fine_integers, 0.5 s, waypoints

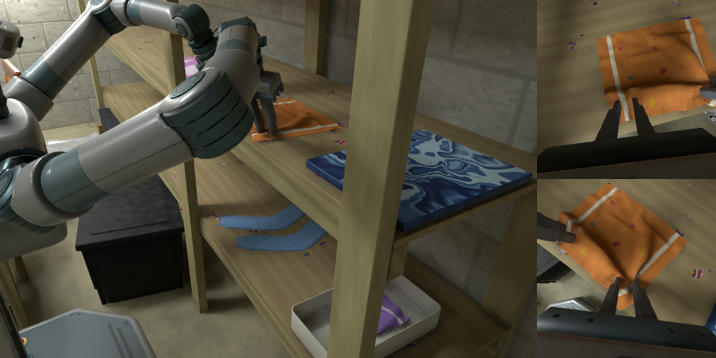R 610 -227 497, 38 17 -91, 41 -91 0, 27. L 634 -37 497, 42 -9 -90, -20 -98 1, 27. Base. Camera 66 -1037 878, 49 73 -47, 83 -56 0
60989,-22699,49725,-29134,-6287,-6456,2705,63423,-3674,49725,30030,-3029,6697,2733,0,0,0

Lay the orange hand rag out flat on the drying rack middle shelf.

60496,-23439,50786,-29092,-6302,-6711,3605,62947,-2782,50808,30002,-3047,6834,3633,-14,-3,1
